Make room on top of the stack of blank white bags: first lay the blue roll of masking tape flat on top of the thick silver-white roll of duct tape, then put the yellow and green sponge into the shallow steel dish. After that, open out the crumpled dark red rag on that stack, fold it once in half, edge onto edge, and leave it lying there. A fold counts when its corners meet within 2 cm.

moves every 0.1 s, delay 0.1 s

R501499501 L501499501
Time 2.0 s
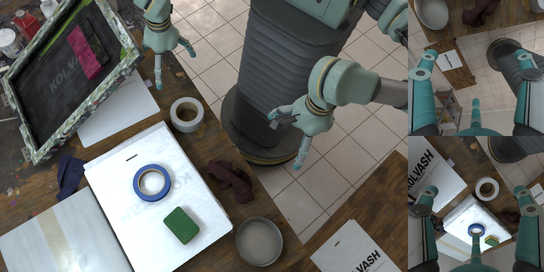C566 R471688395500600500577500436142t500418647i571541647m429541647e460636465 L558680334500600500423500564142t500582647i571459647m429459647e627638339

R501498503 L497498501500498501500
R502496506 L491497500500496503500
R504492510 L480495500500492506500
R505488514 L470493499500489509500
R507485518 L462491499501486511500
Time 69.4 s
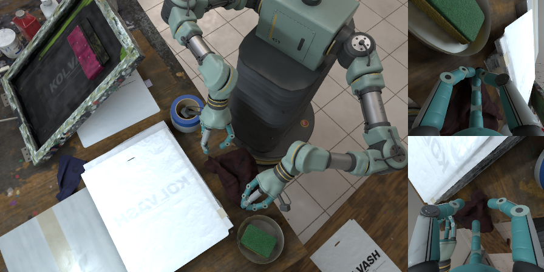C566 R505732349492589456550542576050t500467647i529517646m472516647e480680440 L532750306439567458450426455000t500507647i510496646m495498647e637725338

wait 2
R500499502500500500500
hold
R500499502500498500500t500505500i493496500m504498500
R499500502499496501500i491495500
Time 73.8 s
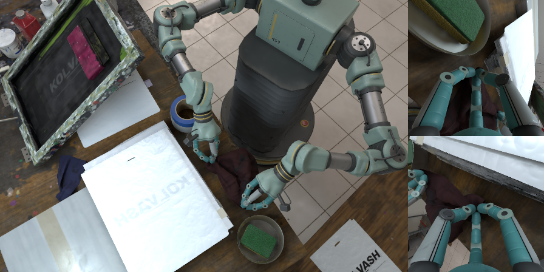C566 R505752345516580442461559570004t500491647i510506647m491506647e469701444 L532750306439567458450426455000t500507647i510496646m495498647e637725338

R500499501t500506499i495497499m506496499
Rt500507499i494496499m507495498
Rt500503499i493496499m503497498
Rt500503498
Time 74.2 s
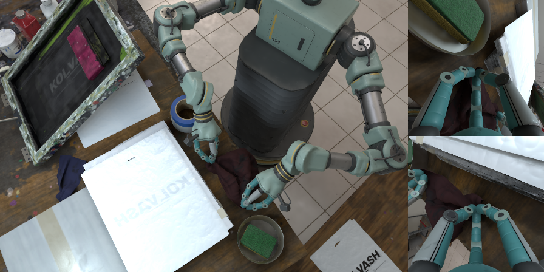C566 R505752345516580442461559570001t500493649i507504648m492506649e469701444 L532750306439567458450426455000t500507647i510496646m495498647e637725338

Rt500510495i490494494m512492493
R500499502t500515492i485491489m519489489
Rt500519490i480489485m524486485
Rm523486485
Ri481489486
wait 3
R500491501499502499500 L500491502
R500482501499504498500 L500484502
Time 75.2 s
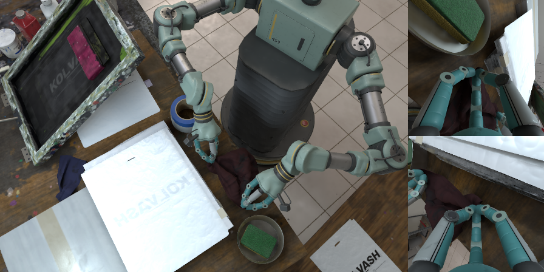C566 R505752345516580442461559570000t500494648i505503648m492506649e469701444 L532750306439567458450426455000t500507647i510496646m495498647e637725338

R500472500498506497500 L500475503
R501467500497508497500 L500470503
R501464500497509496500 L501467503
R501463500497509496500 L500466503
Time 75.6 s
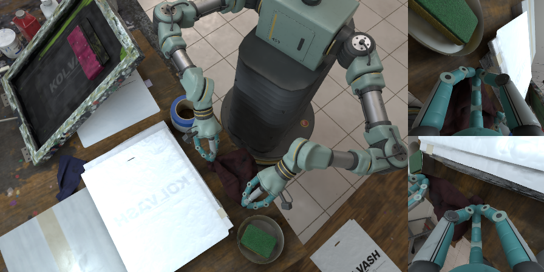C566 R505746344515579440466561571000t500494648i505503648m492506649e469698445 L532744306439567458450426455000t500507647i510496646m495498647e637722337

R500462500497509496500 L501466503
R501463500497509496500 L500466503
R501466500497508497500 L500469503
R501472500498506497500 L500474503
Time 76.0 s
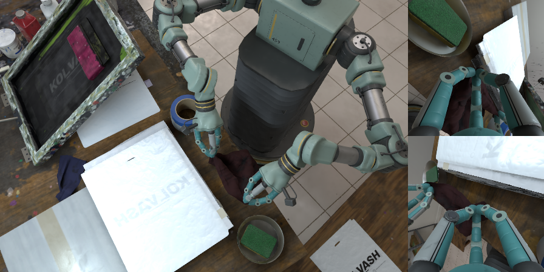C566 R505734344512576436476565572000t500494648i505504648m492506649e470692446 L533734307439567458450426455000t500507647i510496646m495498647e635716337

R500482500498504498500 L500483502
R500490501
L500496501
hold
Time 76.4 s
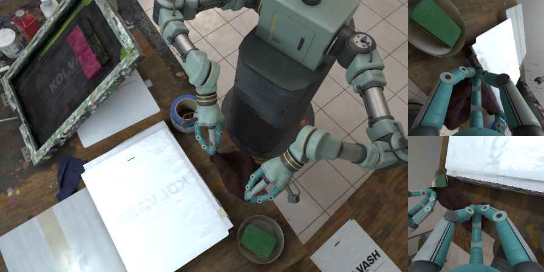C566 R505727343510574434482567572000t500495648i505504648m492506649e471689447 L533727307439567458450426455000t500507647i510496646m495498647e634713337

hold
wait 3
R500491502499501500500 L500490502500500501500
R499482503497502500500 L501481502499500501500
R499469505495503499500 L502468502498501502500
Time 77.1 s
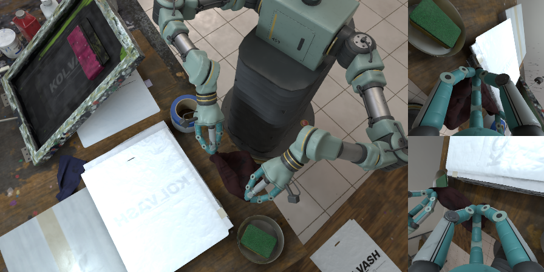C566 R505727343510574434482567572000t500495648i505504648m492506649e471688447 L533727307439567458450426455000t500507647i510496646m495498647e634712337

R499461507493504499500 L502460502497501503500
R498455508493504498500 L502455502497502503500
R498452507492505498500 L502452502497502504500
R498452507492504498500 L503451501497502503500
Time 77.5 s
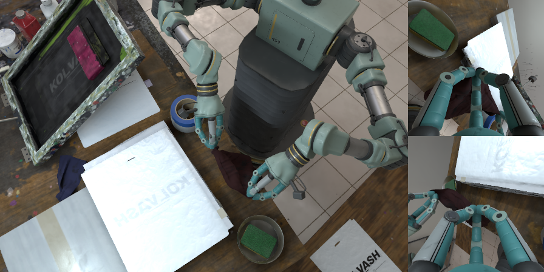C566 R505716344508570429486572568000t500495648i505504648m493506649e470684450 L533716307436564457452424457000t500507647i510496646m495498647e634708337

R499452507492505499500 L503451501498501504500
R498452507492504499500e503481511 L503451501497501503500
R498453507492505499500 L503453502497501504500
R499460506493504499500 L503459502
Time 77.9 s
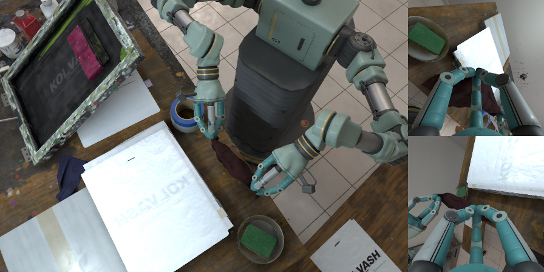C566 R504701346506563423490577563000t500495648i505504648m492507649e471678454 L534701307433560457454421460000t500507647i510496646m495498647e634701338

R499468506494503499500 L502468502498501502500
R500480504 L501480501499501501500
hold
hold
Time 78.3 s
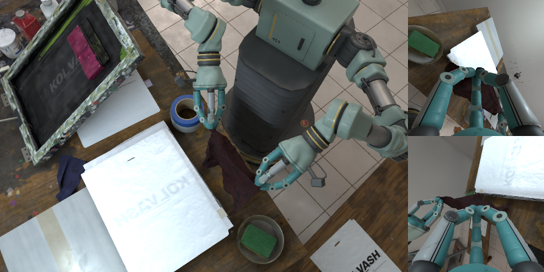C566 R503690347503558418494582557000t500495648i504505648m492506650e472673457 L535690307431558456455419463000t500507647i510496646m495498647e633695339

hold
L500498502
hold
L500498502
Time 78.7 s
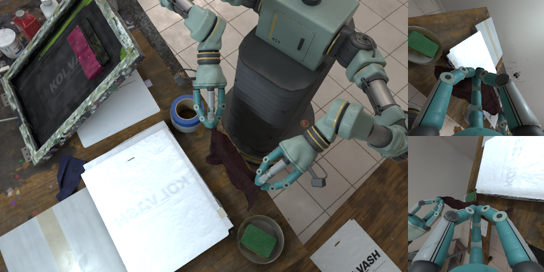C566 R503689347504557418494582557000t500495648i504505648m492506650e472673457 L535689307431558456455418463000t500507647i510496646m495498647e633695339

hold
hold
hold
hold
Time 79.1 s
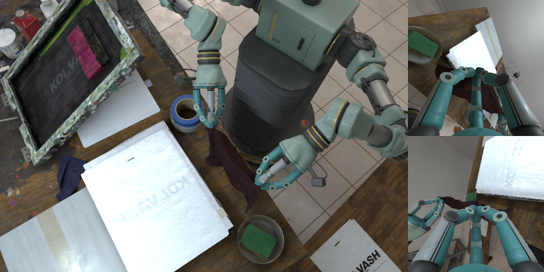C566 R503689347504557418494582557000t500495648i503505647m492506650e472673457 L535689307431558456455418463000t500507647i510496646m495498647e633695339

hold
hold
hold
hold
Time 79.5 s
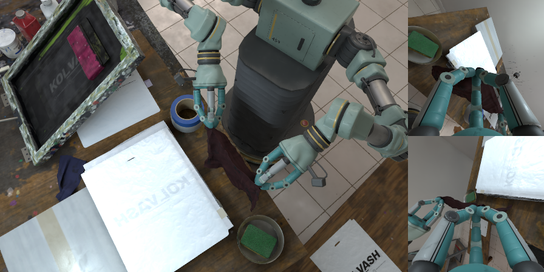C566 R503689347504557418494582557000t500495648i503505647m492505650e472673457 L535689307431558456455418463000t500507647i510496646m495498647e633695339

hold
hold
hold
hold
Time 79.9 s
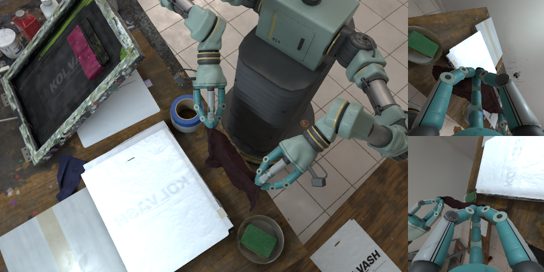C566 R503689347504557418494582557000t500495648i503505647m492505650e472673457 L535689307431558456455418463000t500507647i510496646m495498647e633695339

hold
hold
hold
hold
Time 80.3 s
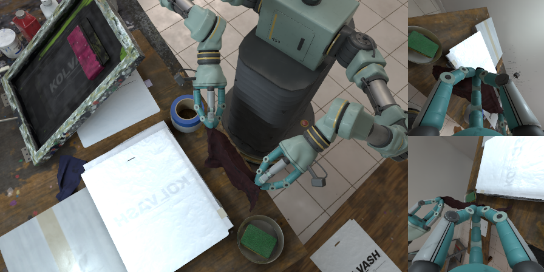C566 R503689347504557418494582557000t500495648i503505647m492505650e472673457 L535689307431558456455418463000t500507647i510496646m495498647e633695339

hold
hold
R495500505500503500500 L495502504
R490502509500506500500 L489506507
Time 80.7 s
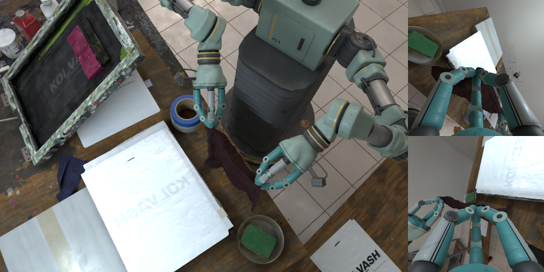C566 R503689347504557418494582557000t500495648i503505647m492505650e472673457 L535689307431558456455418463000t500507647i510496646m495498647e633695339

R482504515500511500500 L479512511
R476505518499514500500 L472515512
R471505515499516500500 L467516509499499501500
R468505508498517501500m523486484 L464514504
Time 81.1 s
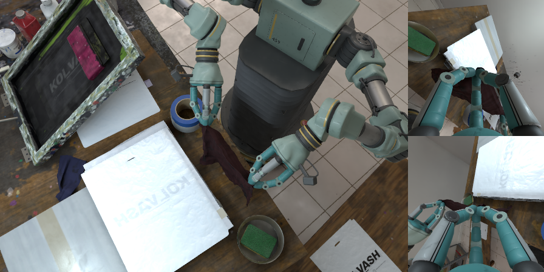C566 R499690350496557418499582557000t500495648i503505647m492505650e470672460 L530692309431558456455418463000t500507647i510496646m495498647e629696338

R468503497498516501500 L466510495498498502500
R469503489497515502500 L468506489498498502500
R471501482497513502500 L471502484497497502500
R471501480496512503500 L472500482497497502500
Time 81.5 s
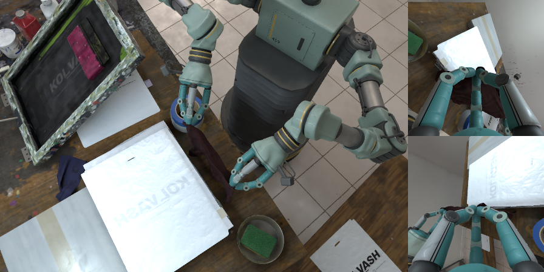C566 R488692351481555419508583555000t500495648i503506647m492506650e470672461 L518697308431556454457417463000t500507647i510496646m495498647e620698338

R472499478496512503500 L473500481497497502500
R472500478496512503500 L473500480497497502500
R472500478496512503500 L473500481497497502500
R472501478496511503500 L473501481497497502500
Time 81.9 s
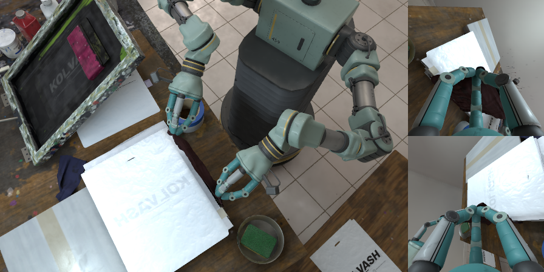C566 R478692343469552420513585550000t500495648i502506647m492505650e473673456 L509697302431553451460415465000t500507647i510496646m495498647e611699339

R473504478496510502500 L474503482497497502500
R474508478495510501500 L476507482497497502500
R477514479495509501500 L479511483496497503500
R478519481494508500500 L481515484496498503500
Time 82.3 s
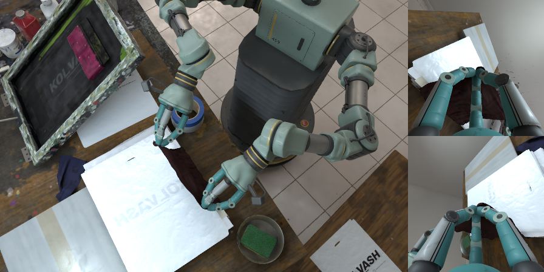C566 R469694336459548423517588545000t500495648i502506647m491506650e476675449 L501698295432551447463414466000t500507647i510496646m495498647e602700341

R480522482494506500500 L483518485496498503500
R481523483494506500500 L485519486497498503500
R483522484495505500500 L486518489497499503500
R486518487496504500500 L489515491497499502500
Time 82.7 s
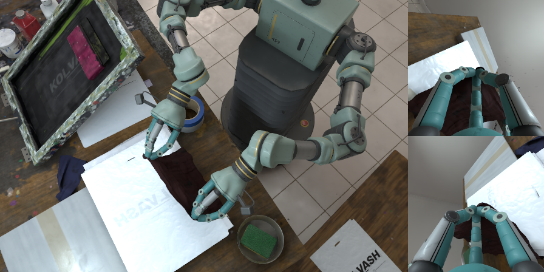C566 R462700329452543423520590538000t500495648i502506647m491506650e476682443 L495704289432546443466411468000t500507647i510496646m495498647e597704342

R491511492e504512489 L493509495
L497503498
R500500500499501500500
R501498502
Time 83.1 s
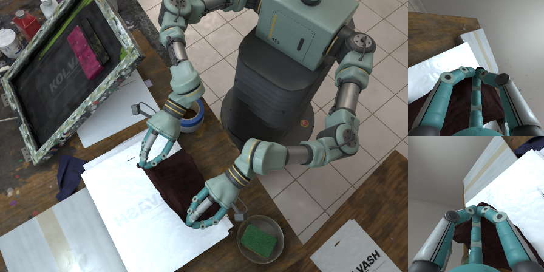C566 R458706325450541424522591535000t500496648i502506647m491506650e477686440 L492708286432544442468410470000t500507647i510496646m495498647e595708342

hold
hold
R495504497499499500500 L496503498499499501500
R490509492498498501500 L492508494498498502500
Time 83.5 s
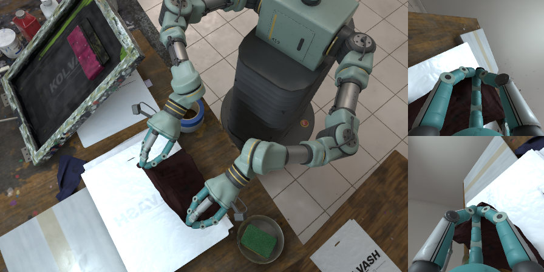C566 R458706325449541424522591534000t500496648i502506647m491506650e477686440 L492708286432544442468410470000t500507647i510496646m495498647e594708343

R484516487497497502500 L487515490497497503500
R480520483496497502500 L485519486496497504500
R478522482496497502500 L483520485495497504500e479513509
R478522481496497502500 L483519485495496504500e478510511
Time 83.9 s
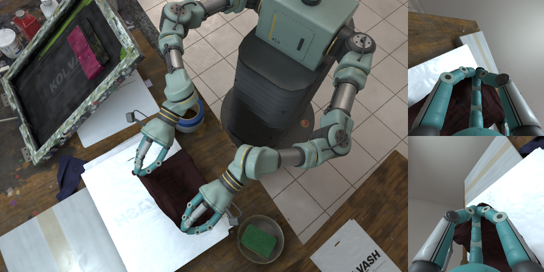C566 R453711320451538421520593532000t500496648i502506647m491506650e477691438 L488713282432540439471408472000t500507647i510496646m495498647e591711344

R479522481496496503500 L483519485495496504500e474509513
R479522482496496503500 L483519486495496504500e473508514
R480523483496497503500 L484521487496497504500e473508515
R482524484496498502500 L485522488496497504500e472509517
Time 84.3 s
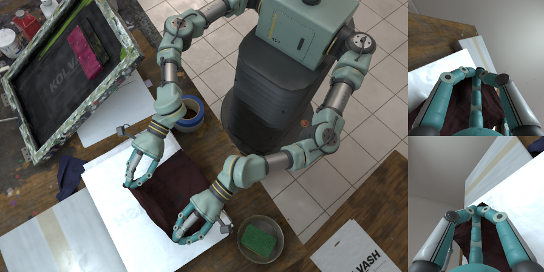C566 R446718313454533418516594529000t500496648i502506647m491506650e479700433 L482719277433534434476406476000t500507647i510496646m495498647e584714347

R485526487496498502500 L488523490497498503500
R489526490 L491524492497498502500
R491527494498499502500 L494525495
R494526496 L496525497498499501500
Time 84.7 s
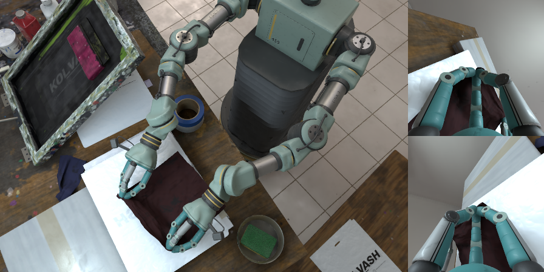C566 R441727308455529416514596526000t500496648i502506647m491506650e483709428 L478727272434529431480404479000t500507647i510496646m495498647e577717351

R496525498499500501500 L497524499
R497522499 L498521499499500501500
R499515500499501500500 L500514501
hold
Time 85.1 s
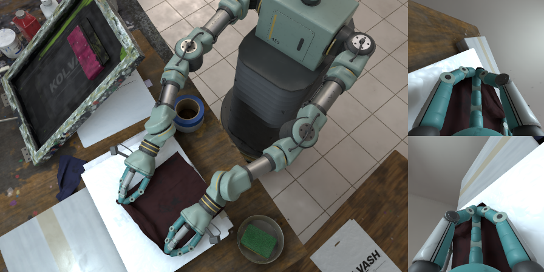C566 R439735306455528415513596525000t500496648i502506647m491506650e487715424 L476735271434528431481404480000t500507647i510496646m495498647e572720354

hold
hold
hold
hold
R504490506500501500500 L505490505
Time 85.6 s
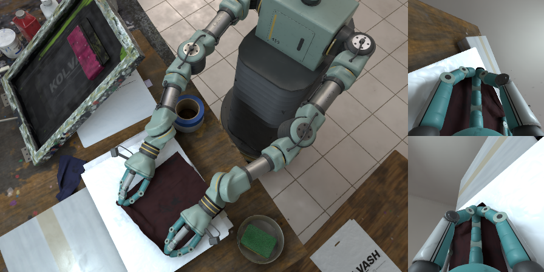C566 R439736306454528416513596524000t500496648i502506647m491506650e489717423 L476736271433528431481404480000t500507647i510496646m495498647e571721355

R506480508500502500500 L506481506501501500500
R508468510501503500500 L509470508501501499500
R510462511502504499500 L510464510501502499500
R512461513503504498500 L512462511502502498500
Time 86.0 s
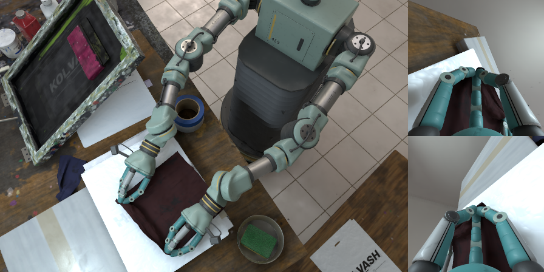C566 R439732307453528416514596524000t500496648i502506647m491506650e487714425 L476732271433528431481404479000t500507647i510496646m495498647e574719353

R515461514503504498500 L514463513502503498500
R519466518504504497500 L517467516503504497500
R522470522505504496500 L521473519503504496500
R527477525507503496500 L524479522504505495500
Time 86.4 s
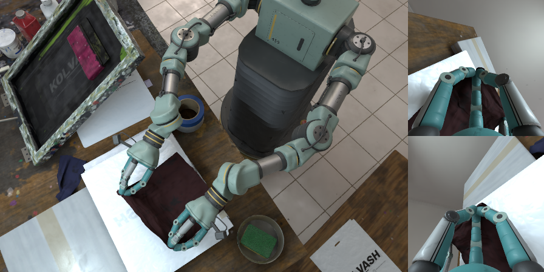C566 R443720310450532420517595527000t500496648i502506647m491506650e483704428 L480721274432531434478405478000t500507647i510496646m495498647e581714348

R529482527507502495500e491471516 L526485523505505495500
R530489528507501495500e491474517 L527490524505505495500
R530495528507500495500 L527497524505505495500
R529503528506498496500 L527502524504505495500
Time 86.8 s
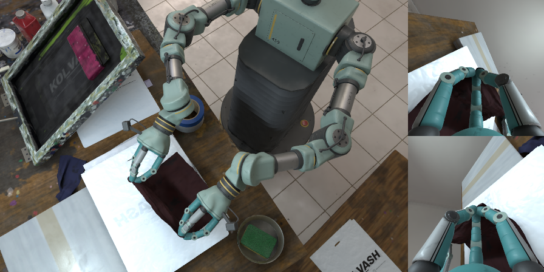C566 R452714318449540424522592533000t500496648i502506647m491506650e479694434 L488716281431538439472407475000t500507647i510496646m495498647e592710343

R528508527506496497500 L526507523503506495500
R526513526505495497500 L524511522503506496500
R524516525504494498500 L523514520503506496500
R523519522503493498500 L521517519503505497500
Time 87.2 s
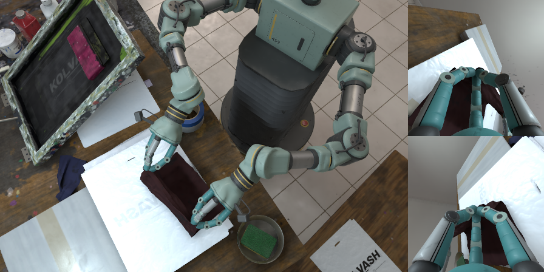C566 R461716327453547425524589540000t500495648i502506647m491505650e475690441 L496718288429544444466410473000t500507647i510496646m495498647e603710340

R520522520502491498500 L519519517502505497500
R517524518502489499500 L516522515502505497500
R514526515501488499500 L514522512502505497500
R511523513500488500500 L511520510
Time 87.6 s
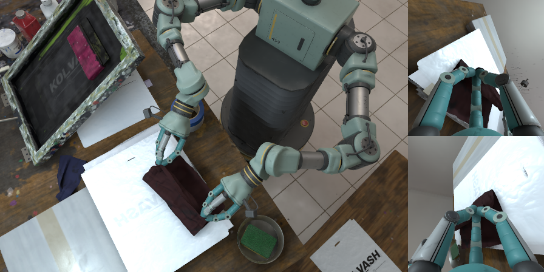C566 R468723333461550422522587544000t500495648i502506647m491505650e470692446 L502724294428547450461412473000t500507647i510496646m495498647e612713338

R508519510500490500500 L509517508501503498500
R506512507500493500500 L506510507
hold
hold
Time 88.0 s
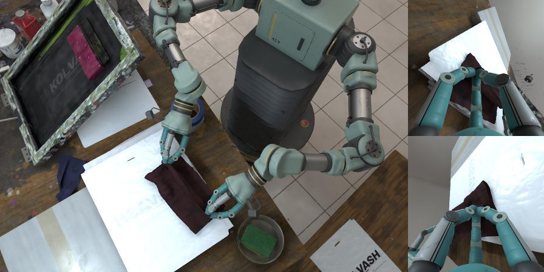C566 R471730336470550419517587547000t500495648i502506647m491505650e466697451 L505730297427550453458413473000t500507647i510496646m495498647e616717337

hold
L500499501
hold
R501500503 L502500503
R504502507500499500500 L505503507500501500500
R507505510500498500500 L509506510
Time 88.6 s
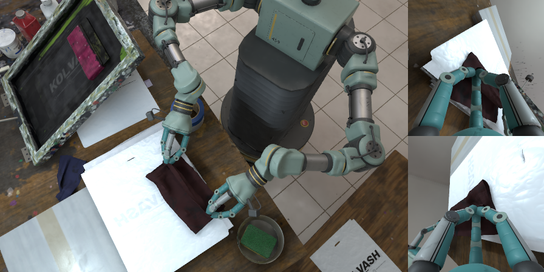C566 R471731336471550418516587547000t500495648i502506647m491505650e465698451 L505731297427550454458413473000t500507647i510496646m495498647e616717337

R509507512500497500500e496504506 L512508512500502500500
R511508513500496500500e495504508 L513508514
R510509513500496500500 L513509514500502500500
R510508513500496500500 L512509514
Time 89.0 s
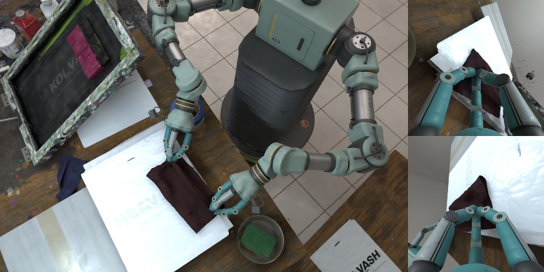C566 R474733339473550418515587548000t500495648i502506647m492505650e464698454 L508734300426550455458413474000t500507647i510496646m495498647e620719337

R509508512 L511509513500502500500
R508506510500497500500 L509506511
L506503507
hold
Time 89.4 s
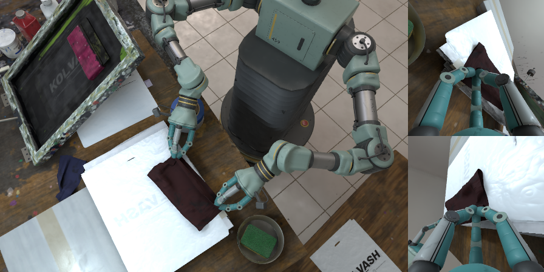C566 R476736343476550417513587548000t500495648i502506647m492505650e462700456 L512737304425550456457413474000t500507647i510496646m495498647e625721337

hold
hold
R501500503 L502499502
R502500504 L504500503
R503501506 L505501503
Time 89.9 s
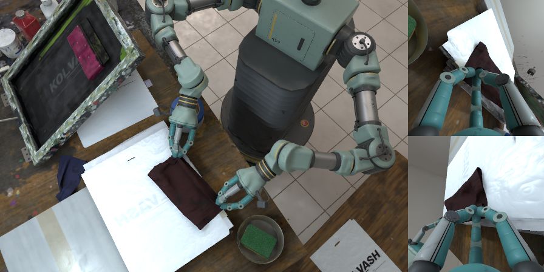C566 R477737344477550416513587548000t500495648i502506647m492505650e462700457 L512737305425550456457413475000t500507647i510496646m495498647e626721337

R504501506 L505501503
L504500502
hold
hold
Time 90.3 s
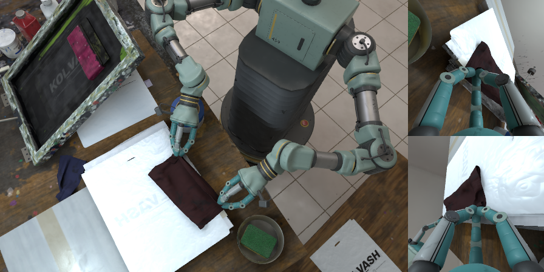C566 R478737345477550416513587548000t500495648i502506647m492505650e461701458 L514738305425550456457413475000t500507647i510496646m495498647e627722337

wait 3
Rt500514492i487489490m520488486 Lt500487493i485507491m515508489
R500498502t500502496i498495495m509494492 L501498502t500498497i494502496m504501495
Rt500487500i511502499m495502496 Lt500510499i504496500m491494499
Rt500489498i516505500m491505497 Lt500514499i508494500m487492500
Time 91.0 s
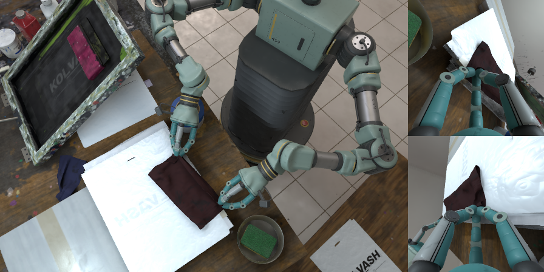C566 R478737345477550417513587548000t500495647i502506646m491506650e461701458 L514738305425550456457413474000t500507647i510495646m495498647e627722337

Rt500484500i517506502m490506498 Lt500514500i510493501m486491501
Rt500492499i510505501m492505500 Lt500507500i507496501m491495501
Rt500495500m497502500 Li503498501m497498501
Ri500501500
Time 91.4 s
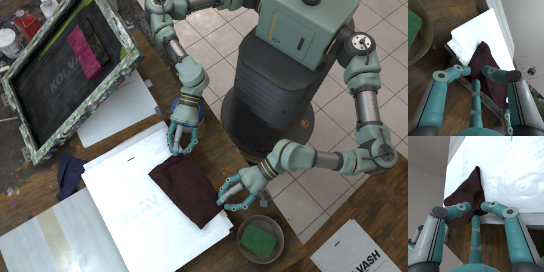C566 R478737345477550417513587548025t500479646i518510646m482510646e461701458 L514738306425550456457413474026t500522646i518489646m482490646e627722337

Lt500498500i497502499m503502499
R501498502t500501500 Lt500495498i492505496m508504496
L501498501t500493498i490506496m509505496
Lt500496499i494503498m505503498
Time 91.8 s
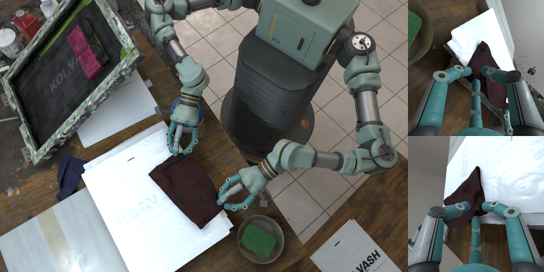C566 R478737345477550417513587548026t500479646i518511646m482511646e461701458 L514738306425550456457413474018t500519645i514492645m486492645e627722337

R502497503 L502496502t500499500i499500500m501501500e501497500
R503495504 L504494503t500505502i508495503m493496503e502496500
R505490506 L506490504i508496503e503492499
R507486508e501490503 L509486505
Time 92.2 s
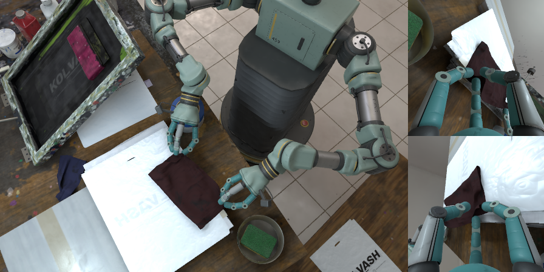C566 R478736346477550416513587548026t500479646i518511646m482511646e461700458 L515737306425550456457413475017t500518646i514492645m486492645e628721337

R507479509502500499500 L511479504501500497500m497498501
R506470508506501498500 L513470501504500493500
R504462506510501497500 L514464497506500489500
R503457504513500496500 L514461494509500485500
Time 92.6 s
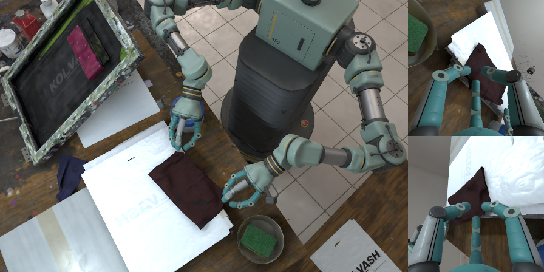C566 R480730348477553418514585551026t500479646i518511646m482511646e462695460 L518731306427554457454416473025t500521646i518490646m482490646e630716337

R502458502514500496500 L512461494509500484500
R502464502512500496500 L510466496508500486500
R502476502508500497500 L507476499505500490500
R502486502
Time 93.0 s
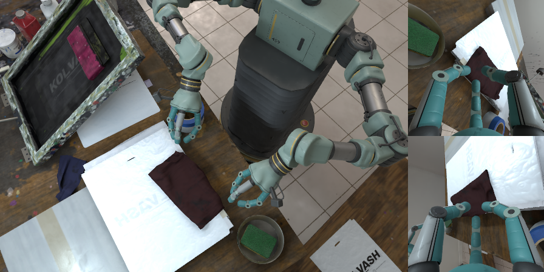C566 R481718349480565427517576563026t500479646i518511646m482511646e466683458 L522720304437568463441427465025t500521646i518490646m482489646e626702337

L502494501501500498500
R500497501
hold
hold
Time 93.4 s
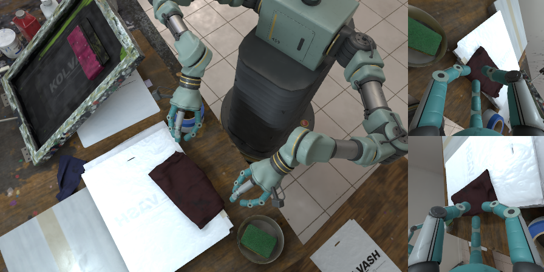C566 R481716349480567428518574564026t500479646i518511646m482511646e468680458 L523718304439571464439429464025t500521646i518490646m482489646e625699338

hold
L500498501
Rt500497500i502501500m498501500 Lt500502500i502499500m498499500
R502497501t500489500i510505500m490505500 L501497502t500511500i509495500m491495500
